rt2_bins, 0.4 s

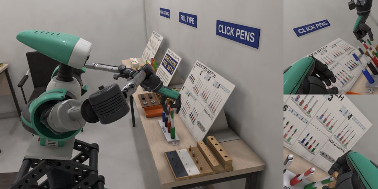R 541 -120 947, 3 -6 -100, 100 -9 4, 15, tips 15 25 124, 15 68 125, 6 44 70, -10 41 63, -22 40 56. L 503 195 939, 44 -52 -74, -56 48 -67, 8, tips 15 -35 125, 21 -58 125, 4 -59 126, -12 -59 122, -28 -61 110. Base. Camera 301 -1034 1446, 11 91 -40, 98 -16 -8

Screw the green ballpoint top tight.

0 113 143 127 134 88 120 215 128 128 128 128 128 128 128 128 130 128 127 129 128 128 130 128 128 128 128 128 128 233 128 128 128 128 128 128 128 128 128 128 128 128 128 128 128 128 128 128
